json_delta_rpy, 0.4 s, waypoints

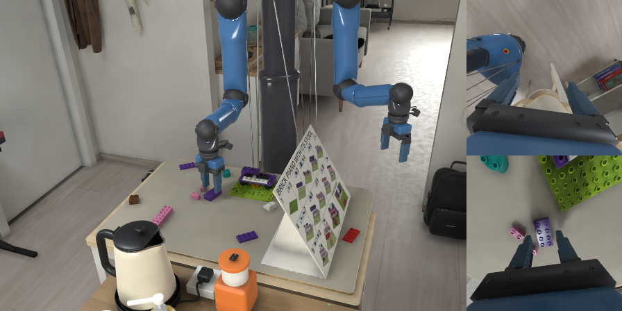R 375 -357 55, 0 -1 -100, 73 69 -1, 46. L 406 301 125, 1 0 -100, 98 20 1, 94. Base. Camera 1739 -419 938, -87 9 -49, 14 99 -6

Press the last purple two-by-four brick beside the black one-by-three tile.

{"right": {"position": {"x": -0.8, "y": 0.4, "z": -4.4}, "rotation": {"roll": -0.1, "pitch": -0.1, "yaw": 0.2}}}
